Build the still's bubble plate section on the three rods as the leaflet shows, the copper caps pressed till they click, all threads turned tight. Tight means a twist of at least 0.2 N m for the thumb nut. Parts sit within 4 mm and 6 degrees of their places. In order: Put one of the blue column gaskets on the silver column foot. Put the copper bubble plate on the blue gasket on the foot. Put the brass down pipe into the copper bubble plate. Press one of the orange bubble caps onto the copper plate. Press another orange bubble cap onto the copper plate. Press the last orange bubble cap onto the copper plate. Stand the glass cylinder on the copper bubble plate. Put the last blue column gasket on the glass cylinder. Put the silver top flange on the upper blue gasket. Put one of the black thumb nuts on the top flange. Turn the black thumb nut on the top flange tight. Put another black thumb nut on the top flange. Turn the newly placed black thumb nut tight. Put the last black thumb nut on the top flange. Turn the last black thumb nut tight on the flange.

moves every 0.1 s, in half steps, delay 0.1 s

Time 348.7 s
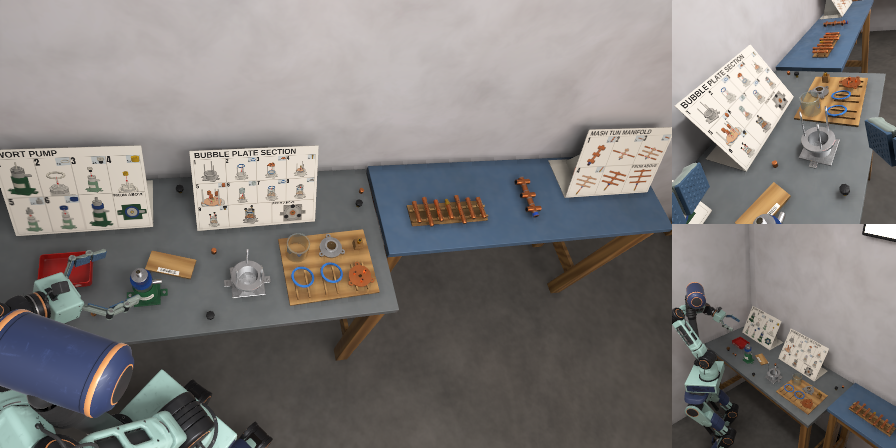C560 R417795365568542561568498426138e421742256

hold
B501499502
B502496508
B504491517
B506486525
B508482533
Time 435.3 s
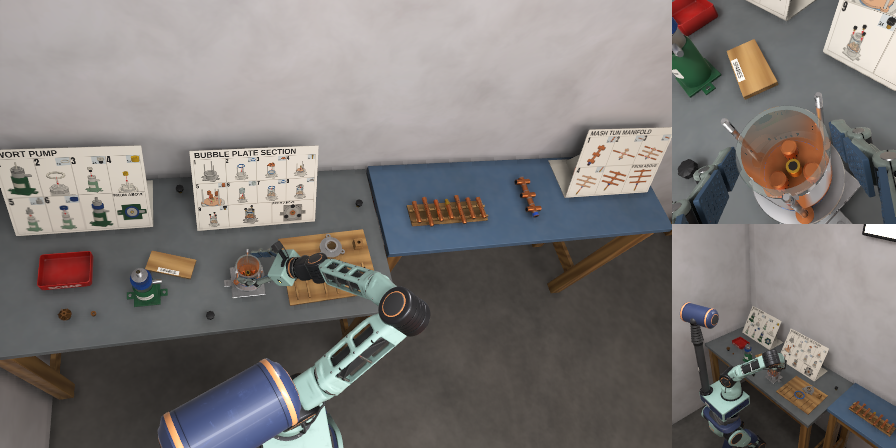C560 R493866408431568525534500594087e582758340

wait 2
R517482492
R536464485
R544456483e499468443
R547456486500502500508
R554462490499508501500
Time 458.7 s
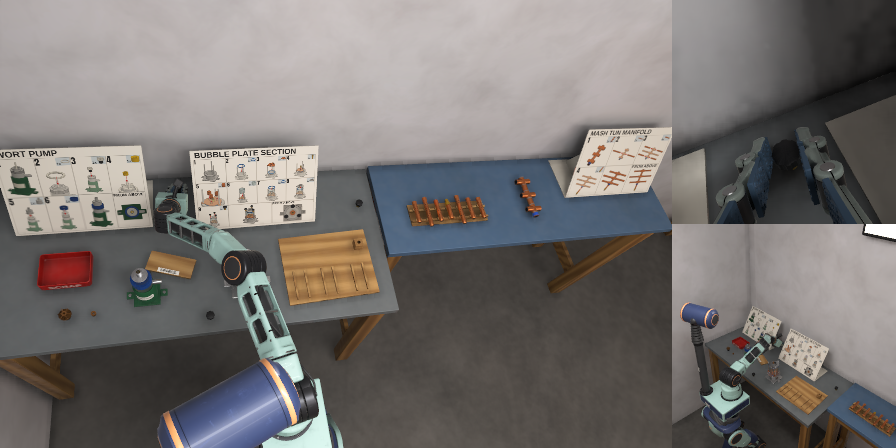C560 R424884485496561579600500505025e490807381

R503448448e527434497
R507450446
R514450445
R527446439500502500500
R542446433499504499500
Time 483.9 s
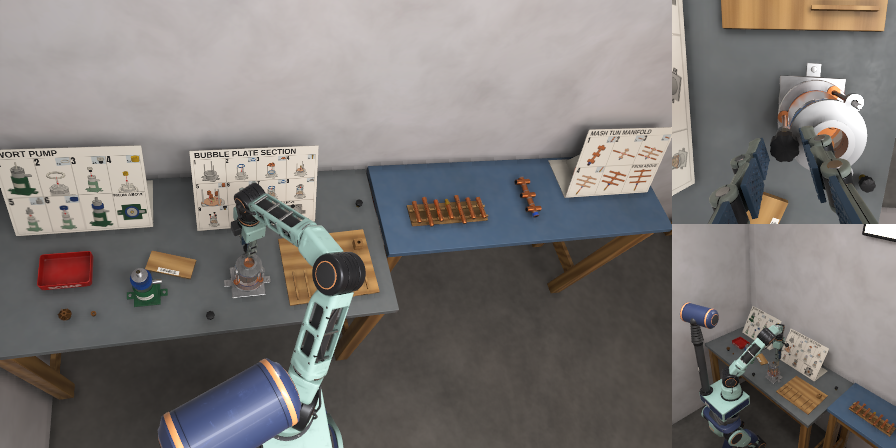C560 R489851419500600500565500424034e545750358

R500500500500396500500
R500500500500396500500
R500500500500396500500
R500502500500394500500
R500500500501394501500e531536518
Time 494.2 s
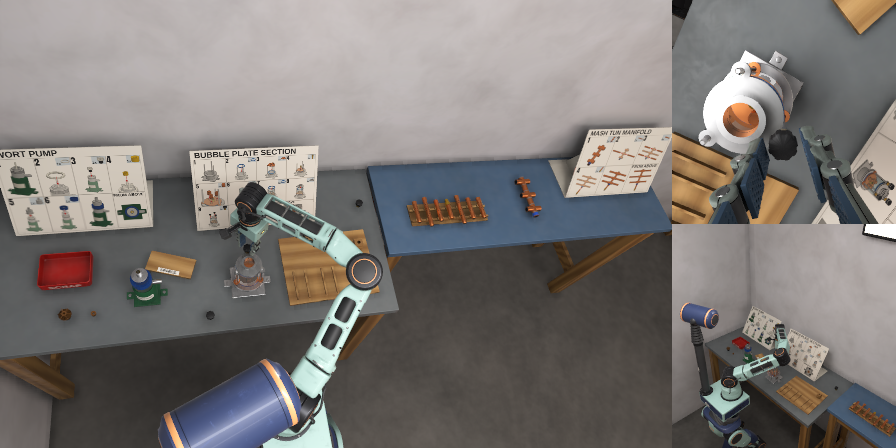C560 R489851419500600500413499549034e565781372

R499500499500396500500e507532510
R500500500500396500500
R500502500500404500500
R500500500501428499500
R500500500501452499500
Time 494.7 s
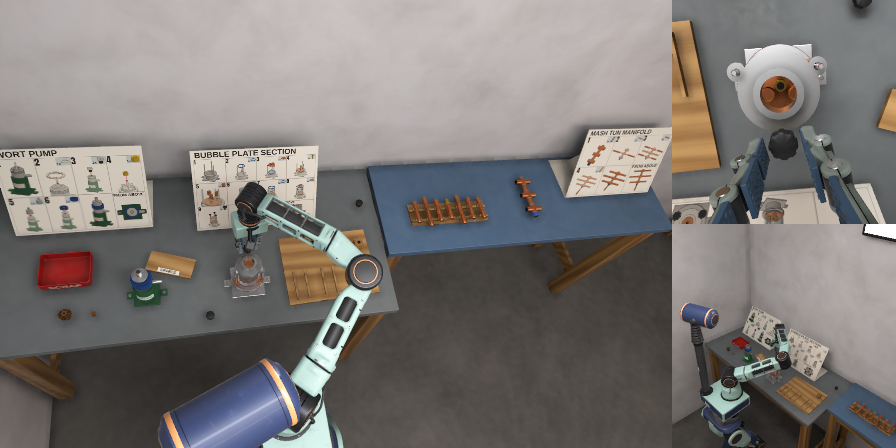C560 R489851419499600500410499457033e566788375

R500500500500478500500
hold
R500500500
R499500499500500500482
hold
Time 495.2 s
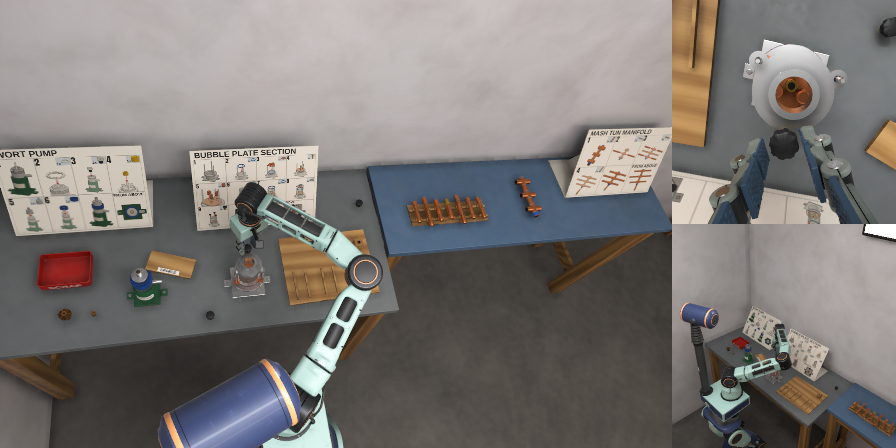C560 R489851419499600500422500438034e566789375

R500500500
hold
hold
hold
hold
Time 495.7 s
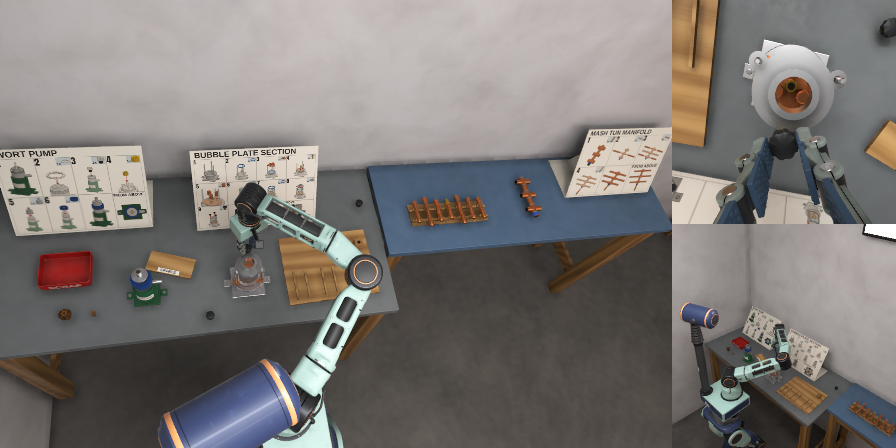C560 R489851419499600500422500438025e566789375

hold
R500502500500516500500
R500502500500536500500e500500500
R500502500499568499500
R500502500499594499500
R500502500500606500500
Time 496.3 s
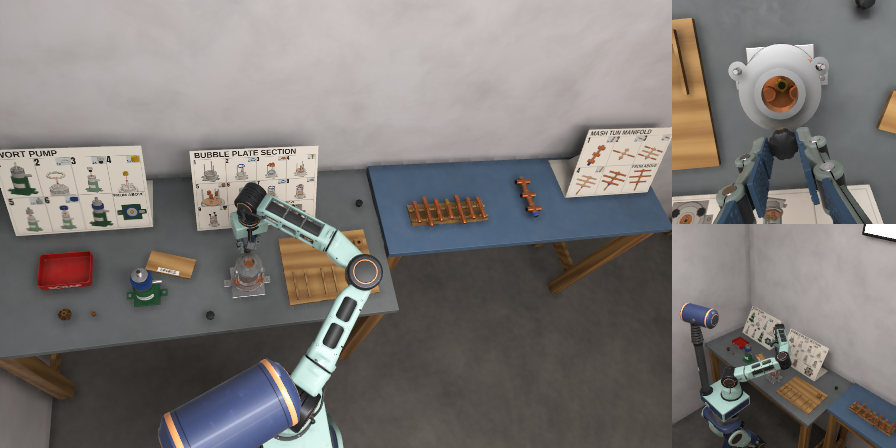C560 R489851419500600500404500472025e566788375

R500502500500608500500e496476493
R499502499499608501500
R497502500499608501500
R497504500499606501500
R497504500499610501500e490472490
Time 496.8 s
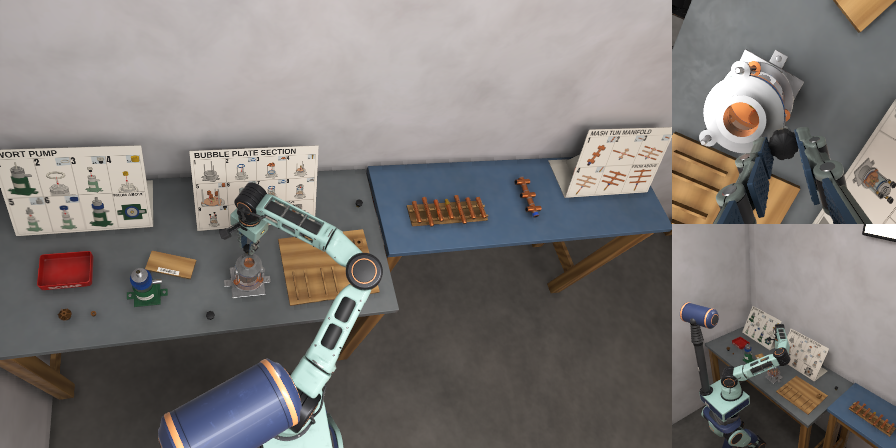C560 R490851419500600500426500567025e564779372

R497504500500610500500
R497504500500608500500
R496504501499608501500e485472490
R496504501499608501500
R497504503499608501500
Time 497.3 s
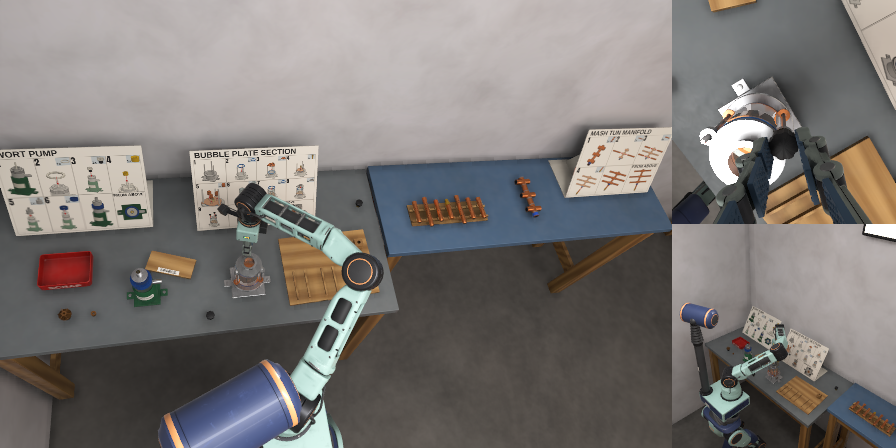C560 R490851419500600501519499598025e561770368

R497504503497608500500
R497504503497608500500e479472489
R497504503499610501500
R498504504500610500500
R498504504500608500500
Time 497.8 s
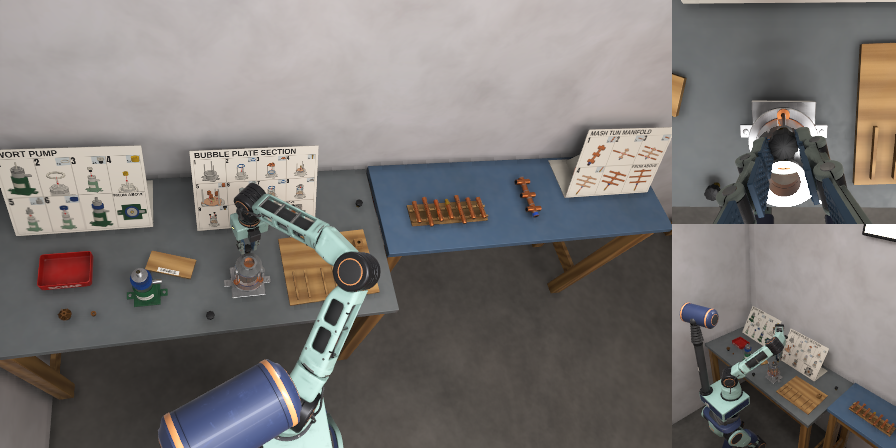C560 R489851419500600500594500534025e555761364

R498504504500608500500e476476487
R500504503500608500500
R501504504500608500500
R501504504500608500500
R501504504500608500500
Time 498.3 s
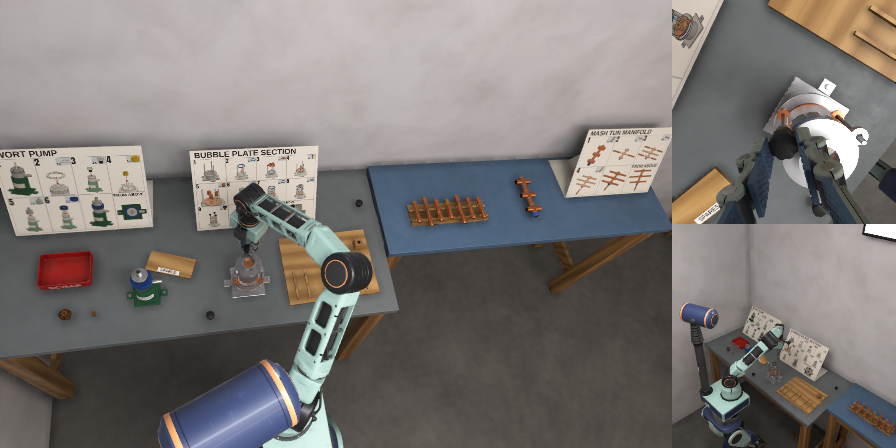C560 R489851419500600500578500437025e548753359

R503504503500608500500
R503504503499608499500
R503504503499608499500e472484488
R503504503499608499500
R504504502499602499500
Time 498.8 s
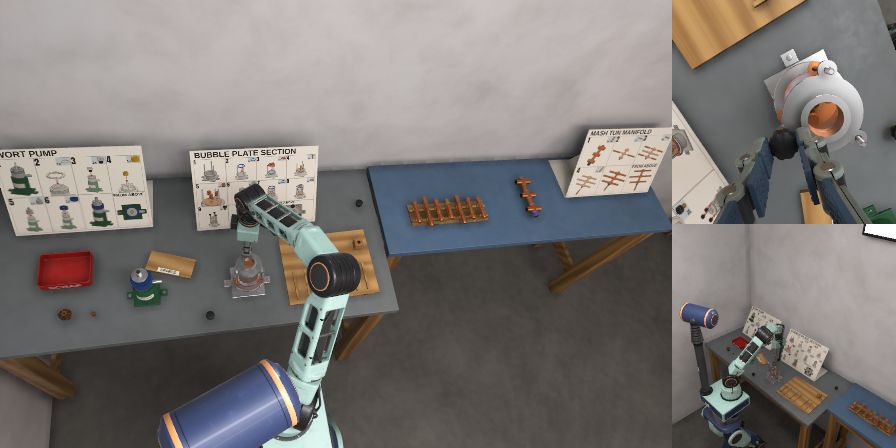C560 R489851419499600501477500403025e538746354

R504504502499564499500
R504504502499522499500
hold
hold
R500500500500500500500
hold
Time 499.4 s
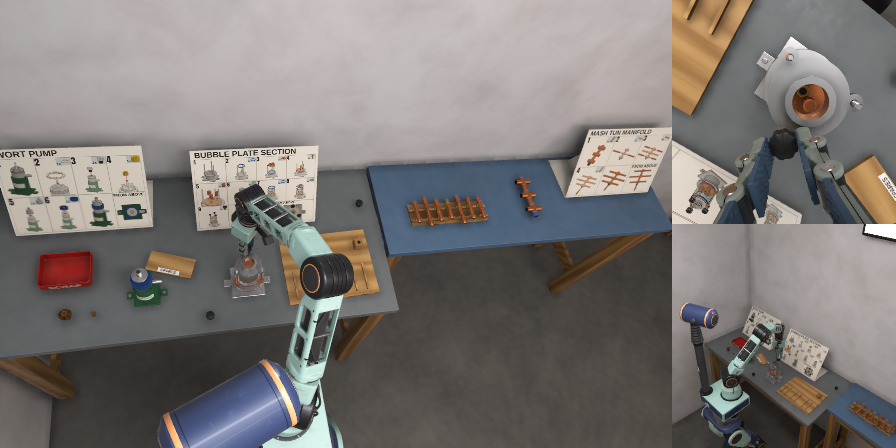C560 R489851419499600501450500413025e535744353

hold
hold
R501500501500498500510
R501500501500500500508
R501500501500500500500
hold
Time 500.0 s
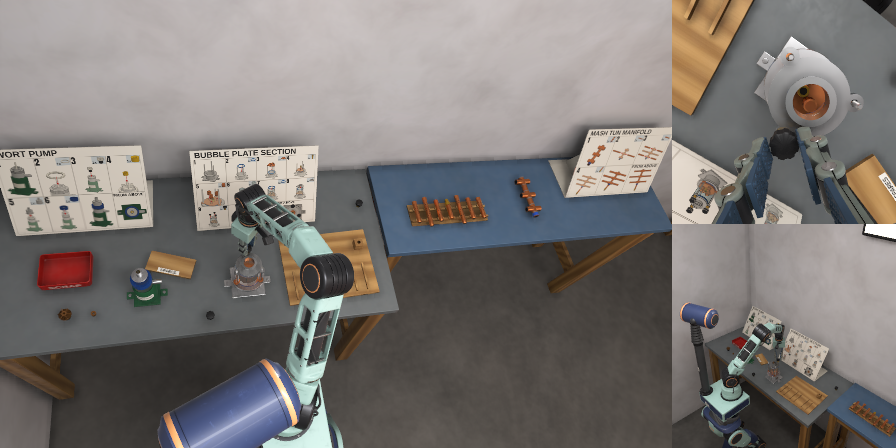C560 R489851419499600501450501413031e535744353

R499500499500498500500
R500502500499488499500
R503502500499472499500
R501502501500442500500
R501500499500410500500
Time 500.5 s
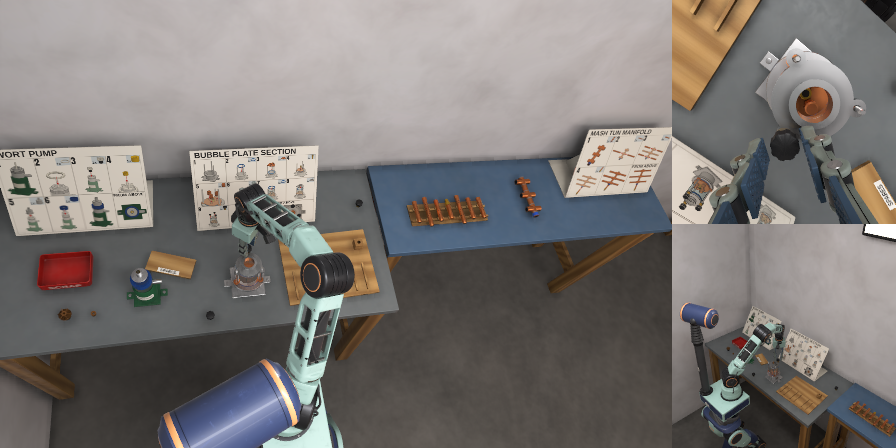C560 R489851419500600500460500409034e536745354

R501500499500396500500
R500500500500394500500
R499500501500394500500
R499500501500392500500e536526518
R500500500501394501500
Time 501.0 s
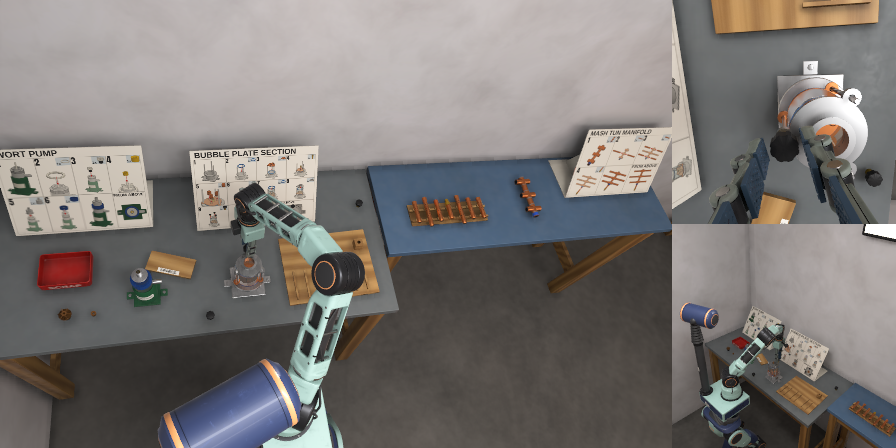C560 R489851419500600500550500413033e543749357

R500500500501394501500
R499500499500394500500
R500502500500392500500
R500502500500392500500
R499500499500394500500
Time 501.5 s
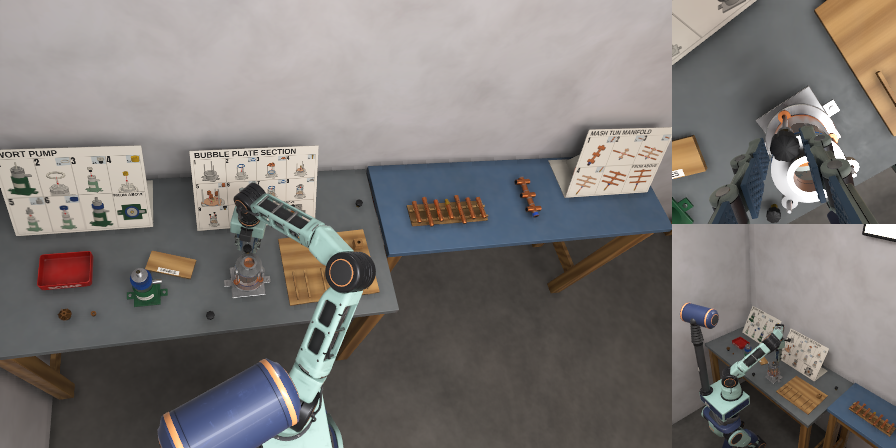C560 R489851419500600500600500497034e552756361

R500500500500416500500e524530516
R500500500500440500500
R500500500500466500500
hold
hold
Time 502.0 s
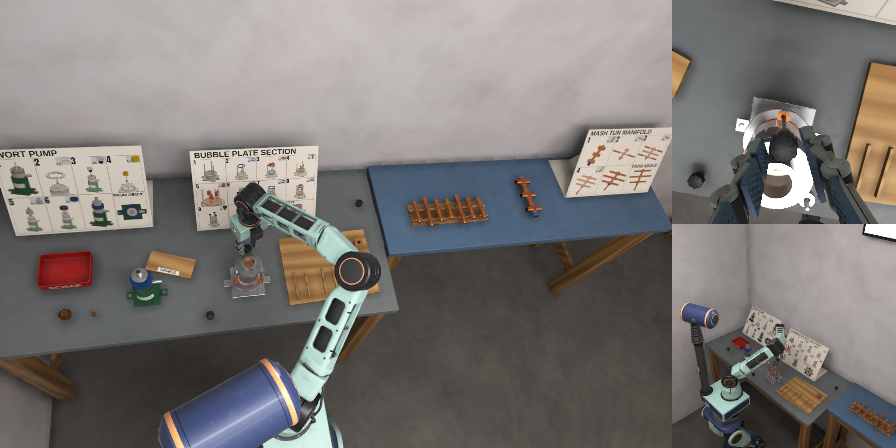C560 R489851419500600500579500561034e557763365

R500502500500500500482
hold
R500500500
hold
hold
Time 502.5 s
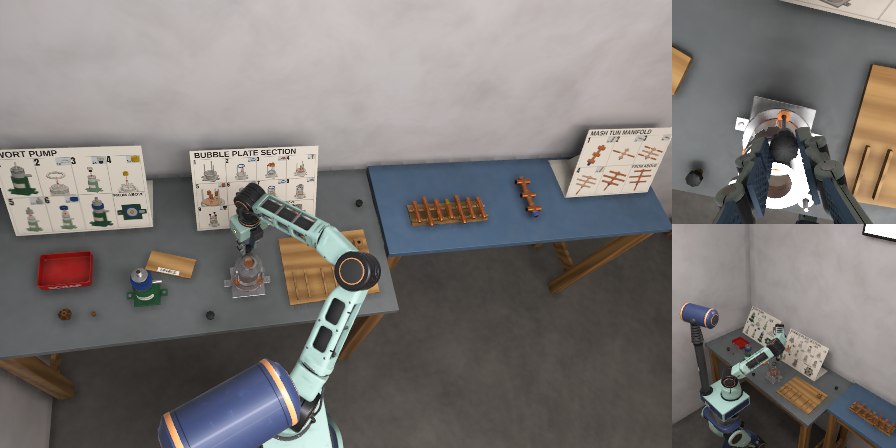C560 R489852419500600500578500562026e557763365

hold
hold
hold
R500500500500516500500
R500502500500536500500
R500502500500560500500
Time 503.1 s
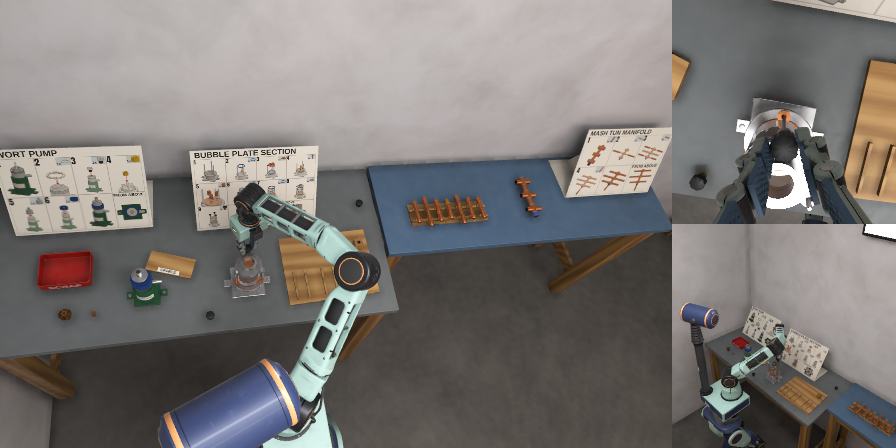C560 R489852419500600500584500555025e556762365

R500502500500582500500
R500502500500590500500
R500502500500592500500e481478488
R500502500500594500500
R500502500500594500500
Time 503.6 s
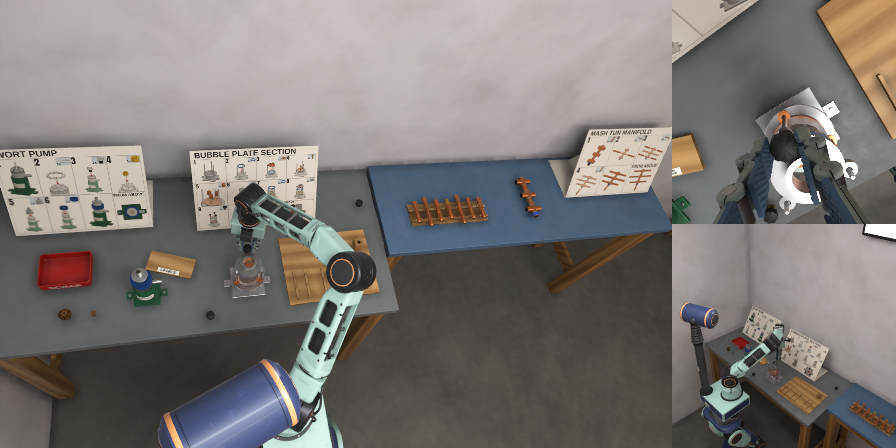C560 R489852419500600501598500479025e551756361

R500502500500592500500
R500502500499588501500
R500502500499572501500
R499502501499552499500
R499502501499528499500
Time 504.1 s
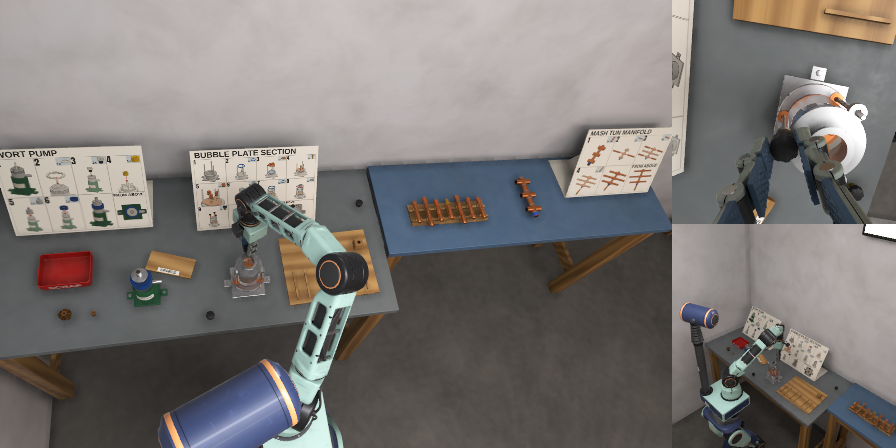C560 R489852419499600500556501417025e545750357

hold
hold
R499502501500524500500
R499502501500548500500
R499502501499556499500
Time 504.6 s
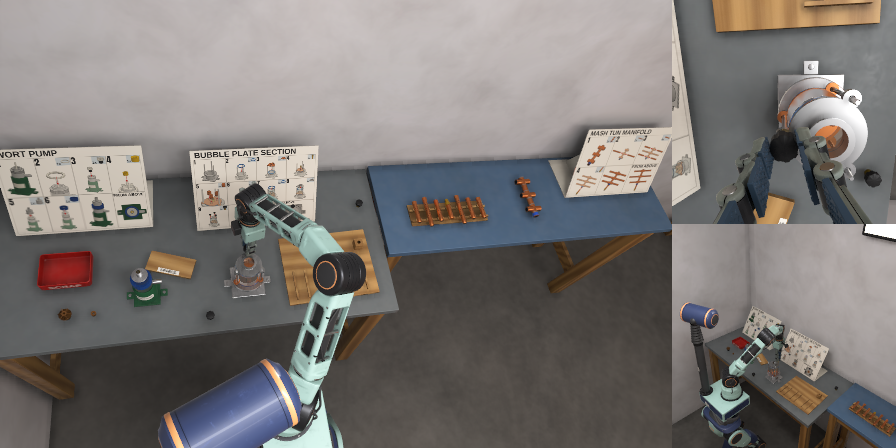C560 R489852419499600500537501407025e543749357

R499502501499556499500
R499502501499558499500
R500502503500554500500e489496497
R500502503500534500500
hold
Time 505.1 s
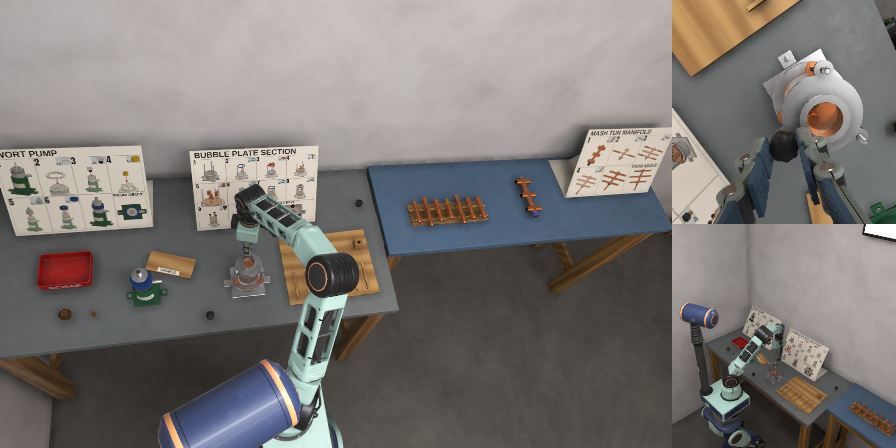C560 R489852419500600500489500401025e538746354

hold
R500500500500500500500
hold
hold
hold
R500500500500500500510
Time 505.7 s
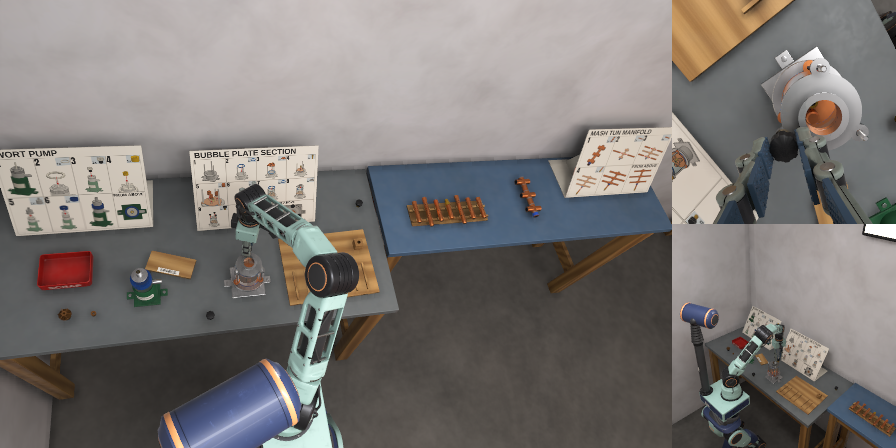C560 R489852419500600500486500401025e538746354

R500500500500500500508
hold
hold
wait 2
R504476504500500500518
R511456512500498497500
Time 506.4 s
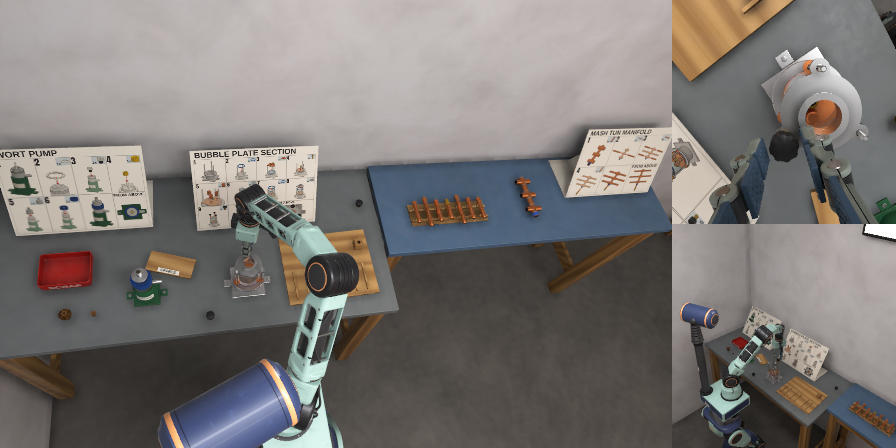C560 R489852419500600500486500401034e538746354

R539474529505488490500
R567510547509478483500
R583528559511474479500
R586532562509472478500
R586532562511470476500
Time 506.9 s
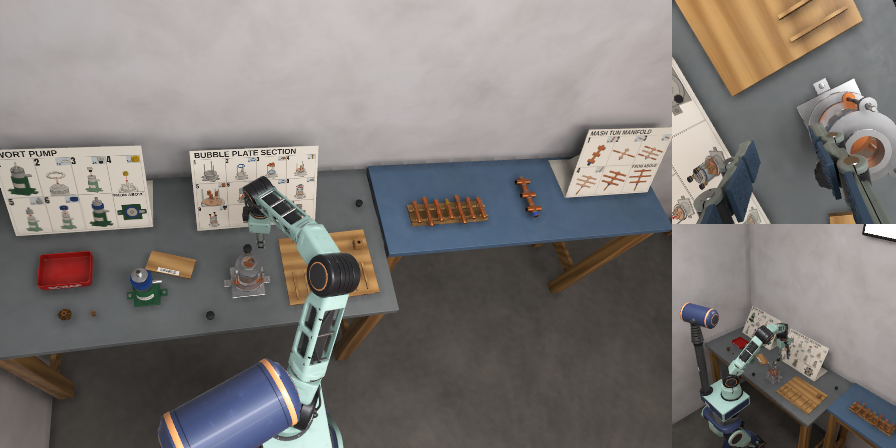C560 R502849428510599506500506400052e539747355

R586530562512470478500
R589530562513470479500
R587532563513472479500
R587532563512472478500e516522517
R586532562512470478500e519524518
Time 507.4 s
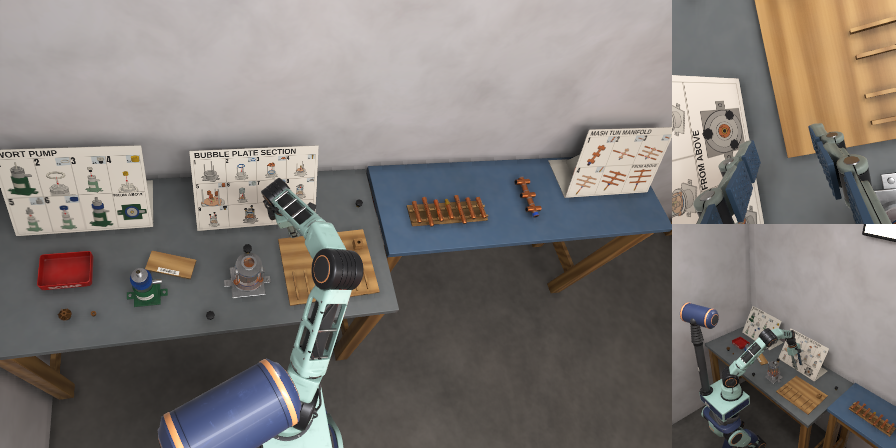C560 R526857446526594521529513405052e542752360

R586530562513470476500e518522516
R586530562513472476500
R584530563513472479500
R587532563513470479500
R586532562512470478500
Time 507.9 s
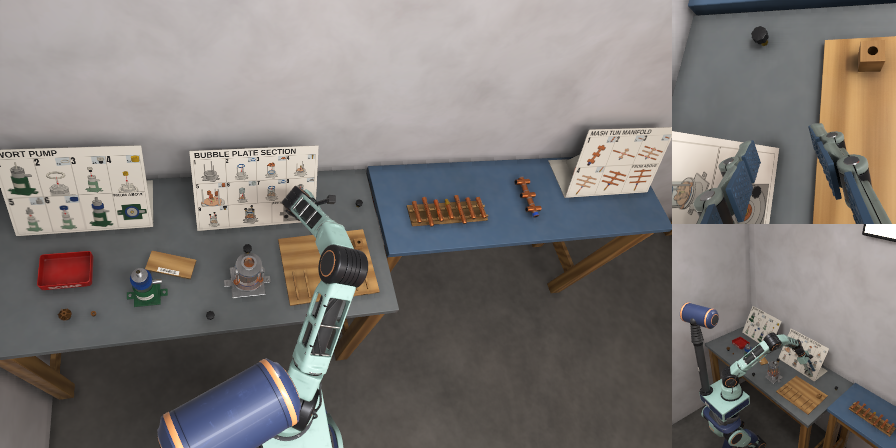C560 R550866463537584538556513418052e548759366

R583530562512470478500
R584530563513470479500
R587530563513470479500
R583530559512472481500
R573528555510474482500
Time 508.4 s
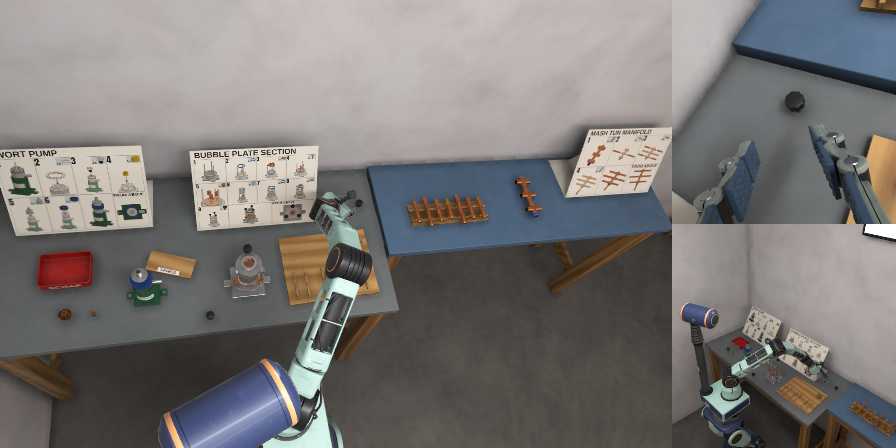C560 R573874480540571557578506438052e553770371

R561522544510478485500
R544516532509484489500
R522508518504492493500
hold
R499498501
